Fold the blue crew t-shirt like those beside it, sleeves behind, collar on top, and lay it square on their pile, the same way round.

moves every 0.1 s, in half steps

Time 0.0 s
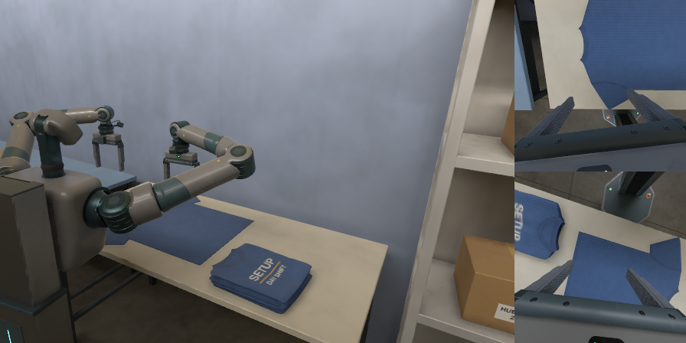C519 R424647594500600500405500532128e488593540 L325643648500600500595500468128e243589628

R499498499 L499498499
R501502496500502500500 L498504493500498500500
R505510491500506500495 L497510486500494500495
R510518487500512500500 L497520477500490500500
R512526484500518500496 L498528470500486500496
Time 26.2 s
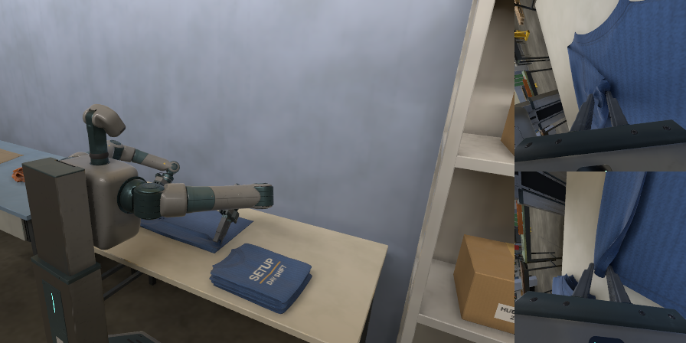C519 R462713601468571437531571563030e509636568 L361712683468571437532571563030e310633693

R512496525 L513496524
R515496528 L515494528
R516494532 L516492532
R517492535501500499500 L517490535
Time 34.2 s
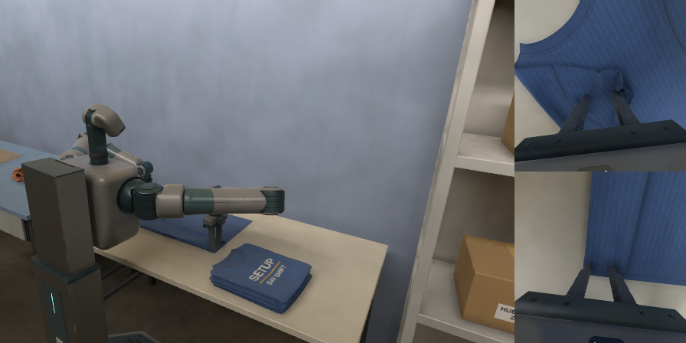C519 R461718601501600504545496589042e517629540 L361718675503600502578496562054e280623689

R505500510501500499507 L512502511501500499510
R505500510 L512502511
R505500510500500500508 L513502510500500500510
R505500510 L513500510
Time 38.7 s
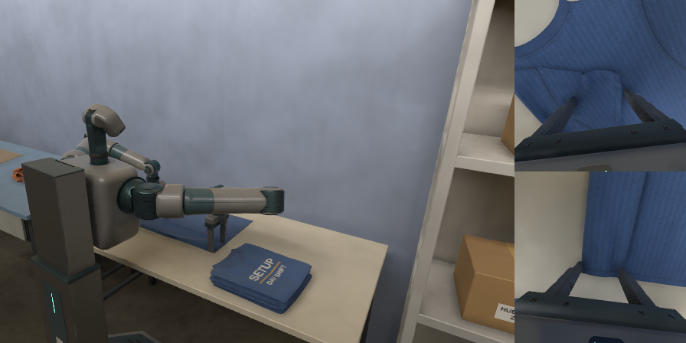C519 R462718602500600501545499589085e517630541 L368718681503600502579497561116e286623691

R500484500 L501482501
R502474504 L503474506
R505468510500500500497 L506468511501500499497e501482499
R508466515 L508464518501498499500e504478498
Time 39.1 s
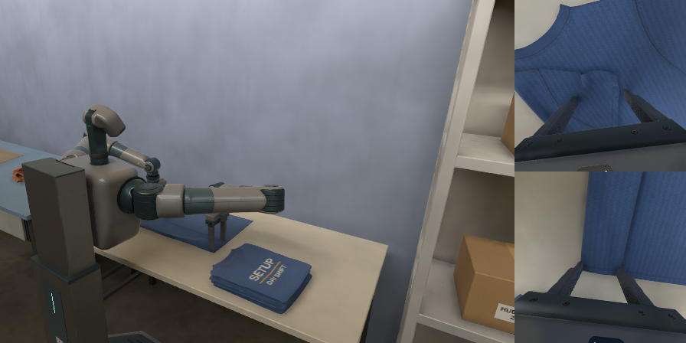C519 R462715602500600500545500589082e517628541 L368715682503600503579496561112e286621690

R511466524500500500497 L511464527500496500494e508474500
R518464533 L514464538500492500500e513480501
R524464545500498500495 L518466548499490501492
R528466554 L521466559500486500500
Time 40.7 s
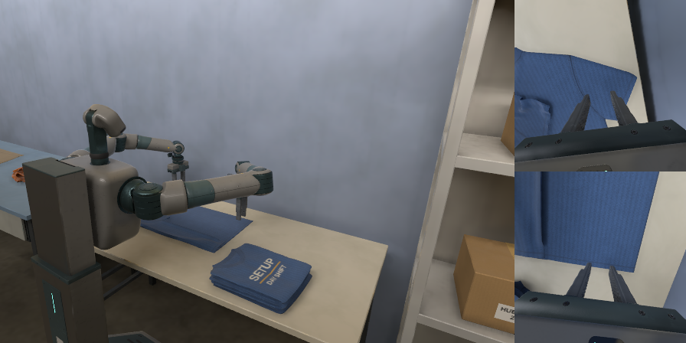C519 R487704652499600498545502589043e507622571 L389704735501600500557499582049e315620693

R540520577503500497496 L532522583503484500494
R534526566 L529526571503484500500
R531528557501500499496 L524528562503486500494
R525530546 L518530550501488501500
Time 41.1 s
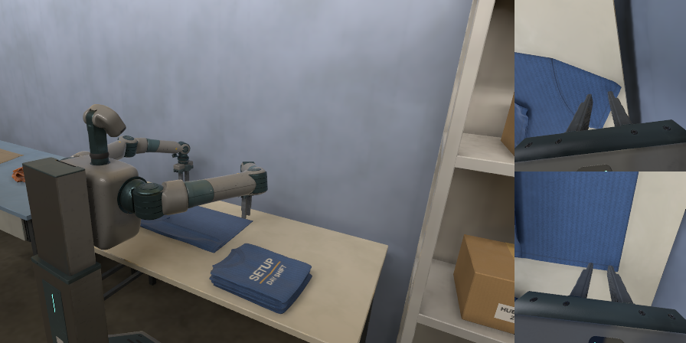C519 R494708665499600499545502589035e502626580 L394708749501600500549500587037e329626692

R519532538 L514532541501488501500
R513532527 L511532529
R510530518 L506532520503494500500
R506528511 L503530511
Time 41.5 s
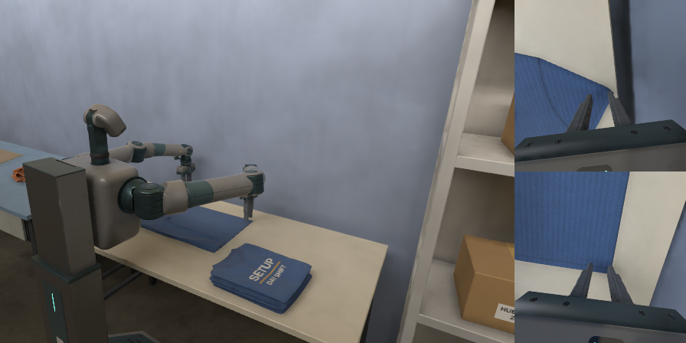C519 R496714670499600499545502589035e498630586 L396714754500600500545500589037e341632689

R503524506 L502526504
R500516503 L500518500
hold
hold
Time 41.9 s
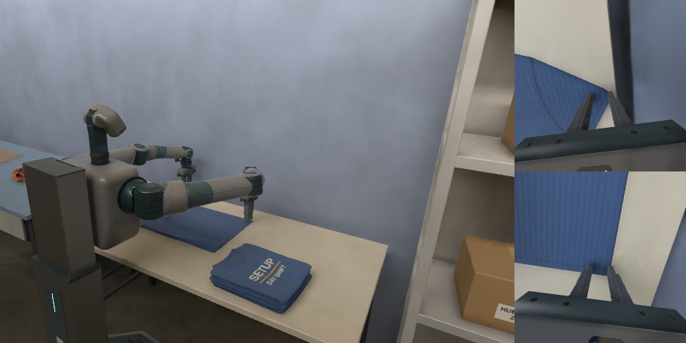C519 R497717670499600499545501589035e497632587 L396717755500600501545499589037e344635688

R500500497
hold
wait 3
L495496490
hold
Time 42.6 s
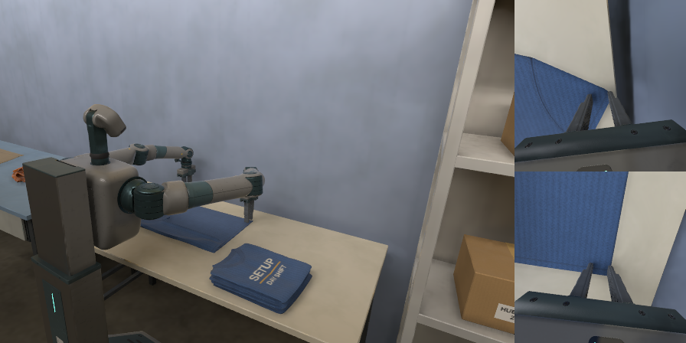C519 R497717670499600499545501589035e497632587 L396717755500600501545499589037e344635688

hold
hold
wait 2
R497504497501500499500 L500502494
R496508496 L500510492499500501500
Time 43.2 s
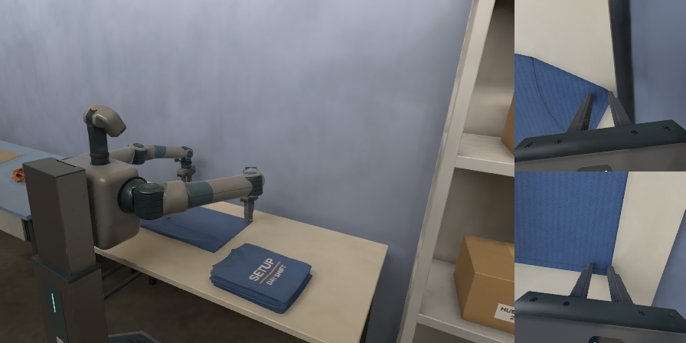C519 R497717670499600499545501589035e498632587 L396717755500600501545499589037e343634688

R496512496 L501512490
R497510497503500500500 L500512492
R499508499 L498508493
R497506497 L497508494500500500497
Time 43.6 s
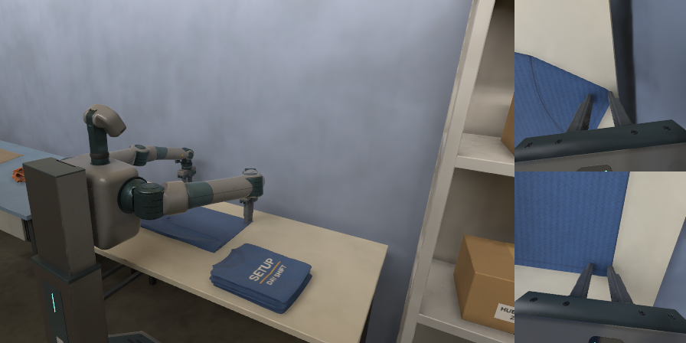C519 R496719670500600500545500589035e498633586 L397719754500600500545500589037e345636687

hold
hold
hold
hold
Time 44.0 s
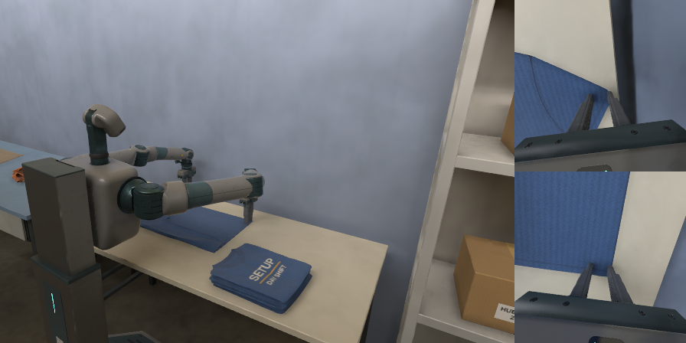C519 R496719670500600501545499589035e498633586 L397719754500600500545500589035e346637687

hold
R498504496500500500494 L497506494500500500494
R497504494 L494506492
R497504492500500500495 L494504489500500500492
R495504490 L493504487
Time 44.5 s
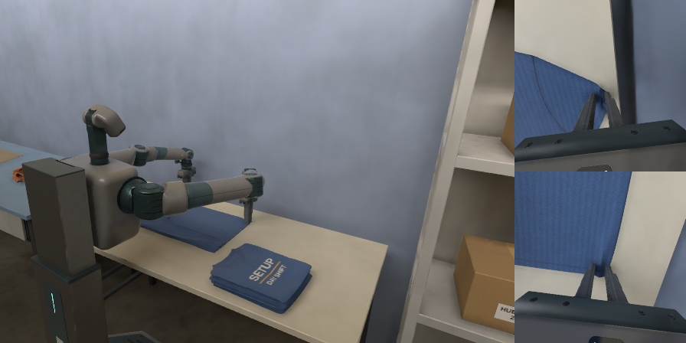C519 R496719670500600500545500589023e498633586 L397719754500600500545500589023e345636687

R495504490500500500494 L493506487500500500495
R495504490 L493504487
R495504490500500500494 L493504487500500500494
R494504489 L491506486
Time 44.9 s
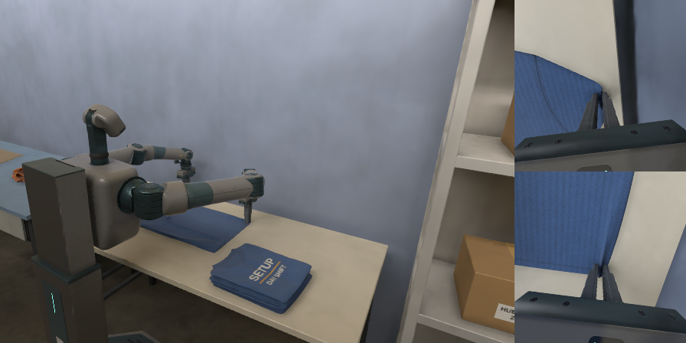C519 R496719669500600501545500589011e499633585 L396719753500600500545500589012e341635689

R494504489500500500497 L493506487500500500496
R494504489 L493504487
R495506490500500500495 L493504487499500501495
R497504492
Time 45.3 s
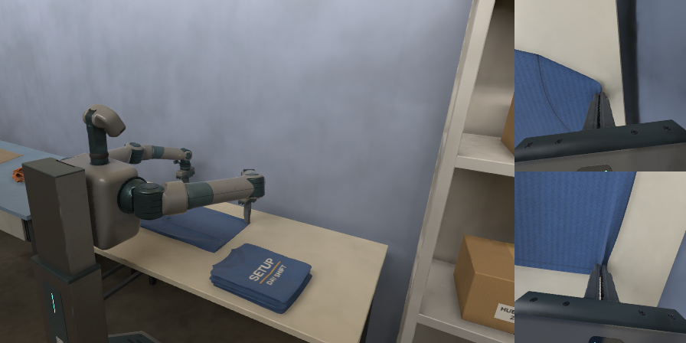C519 R495719667500600501545499589004e500633583 L396719751500600501545499589002e338634690

R497504492 L494506492
hold
hold
R498506496 L496504496
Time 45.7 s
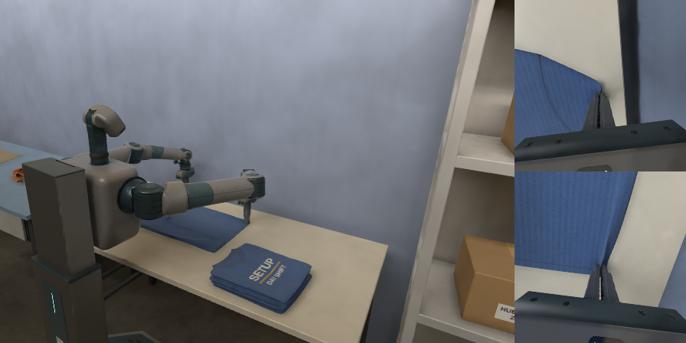C519 R495719667500600501545499589004e500633583 L395719751500600500545500589002e337634690

hold
R500504497
L496506496
hold
R500506497
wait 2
R498500496 L496494496
R498496496497500500500 L494484495
R498490496 L494470495
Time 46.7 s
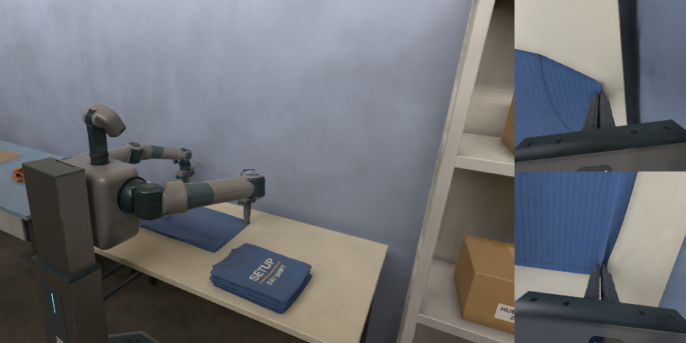C519 R495719667500600500545500589004e500633583 L395718751500600500545500589002e337634690

R498486496 L494460492
R497480494 L494450489
R498478493 L492448485
R497476492503500500500 L488444481501500499500
